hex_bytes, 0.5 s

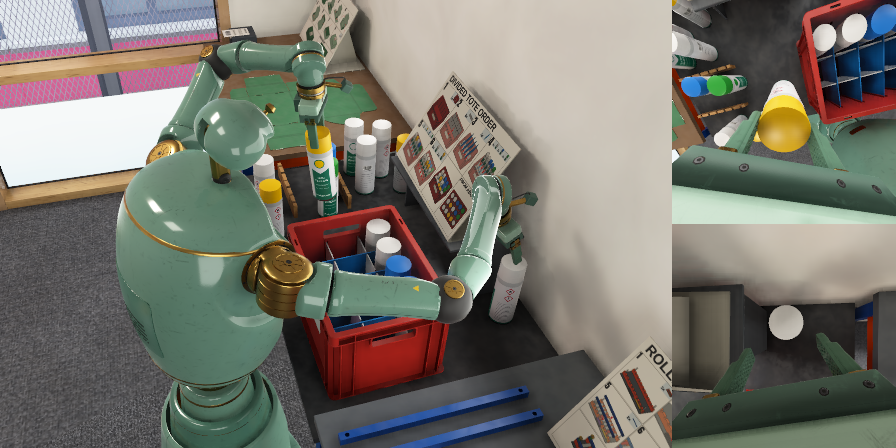R 413 1000 1116, 34 92 19, 46 1 -89, 86. L -41 835 1349, 9 100 3, -19 5 -98, 63. Base. Camera 1264, 0 64 77, 100 -1 0

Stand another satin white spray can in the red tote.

95683689C7947EE925376AE7CDF78783E86183184B800800800
